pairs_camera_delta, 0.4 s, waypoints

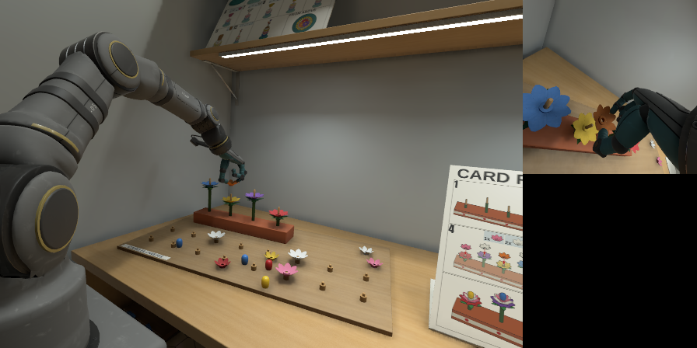R -87 30 824, -5 99 16, 78 -6 62, 19, tips 14 16 91, 14 60 92, 5 37 58. Base. Camera 314, 5 -99 -16

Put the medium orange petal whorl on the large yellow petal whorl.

position x=-1 y=+16 z=+2 rotation rx=-0.6 ry=-0.3 rz=-1.4 grip=-3 thumb thumb_x=+0 thumb_y=+2 thumb_z=-1 index index_x=+1 index_y=-4 index_z=-1 middle middle_x=+0 middle_y=+0 middle_z=+0 | base forward=+0 left=+0 turn_left=+0.0
